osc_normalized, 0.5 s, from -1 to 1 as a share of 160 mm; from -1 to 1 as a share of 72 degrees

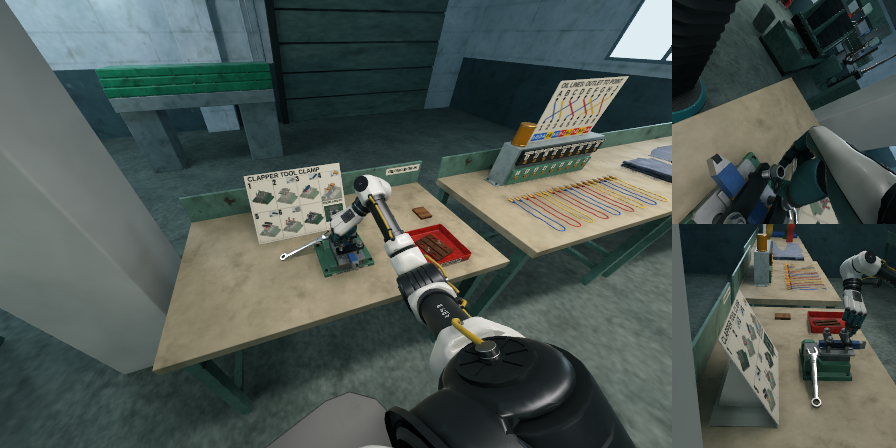R 527 -362 1013, 24 -1 -97, 4 100 0, 6, tips 15 32 124, 15 61 125, 7 45 63, -10 43 56, -22 41 51. Base. Camera 64 -51 1568, 65 -41 -65, -53 -85 0

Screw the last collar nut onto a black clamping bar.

[0.012, 0.003, -0.083, 0.000, 0.000, 0.000, 1.00, 0.000, 0.000, 0.000, 0.000, 0.000, 0.000, 0.000, 0.000, 0.000, 0.000, 0.000, 0.000, 0.000, 0.000, 0.000, 0.000, 0.000, 0.000]
